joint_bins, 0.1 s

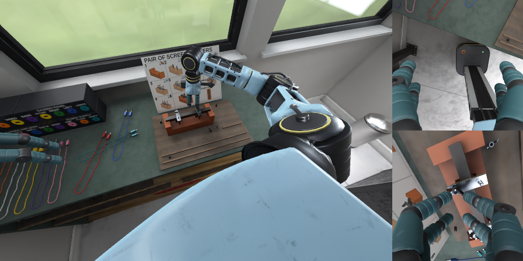R joints 49 54 -48 98 68 -99 -109, 487 -304 148, 0 0 -100, -78 62 0, 14, tips 19 -15 131, 19 15 131, -19 15 131, -19 -14 131. L joints 134 58 -105 121 -59 98 -28, 361 199 379, 0 0 -100, 0 -100 0, 112, tips 19 66 131, 19 -66 131, -19 -66 131, -19 66 131. Torso joints 745. Base. Head -36 58. Camera 109 -41 630, 42 -31 -85, -59 -81 0

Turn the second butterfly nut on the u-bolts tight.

126 132 125 132 128 134 92 32 128 128 128 128 128 128 128 128 128 128 128 128 128 128 128 128 128 128 128 255 128 128 128 128 128 128 128 128 128 128 128 128 128 128 128 128 128 128
